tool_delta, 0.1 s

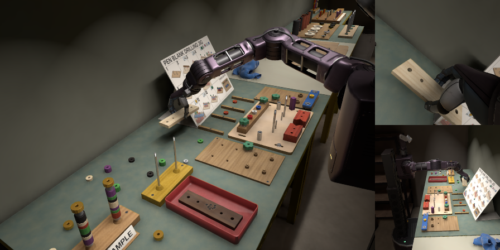R -53 500 939, 0 100 1, -80 0 60, 41, tips 14 12 104, 20 65 105, 5 65 105, -9 36 47, -19 35 42. Base. Camera 588, -2 51 86, 100 5 0

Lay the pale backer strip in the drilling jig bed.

R499499499500500500485t501524495i499489499m500489497r500500500l500500500 B483475464
